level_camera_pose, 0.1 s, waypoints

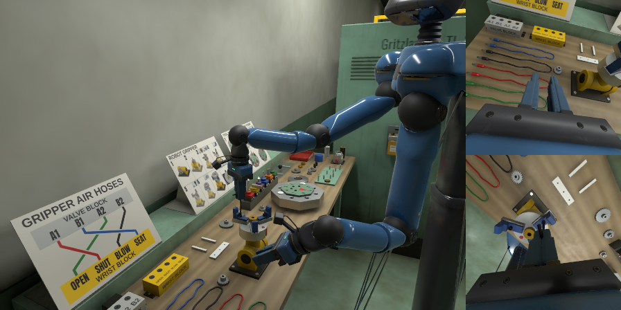R 15 473 1051, 0 100 -1, -53 0 85, 4. L 63 543 774, -74 57 35, 43 0 90, 20. Base. Camera 1542, -1 29 96, 100 3 0
R504618513500600499447500585004 L516636444426557535543500590020 B500500500

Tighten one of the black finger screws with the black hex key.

R504617513500600499447501585000 L516636444426557536544500590020
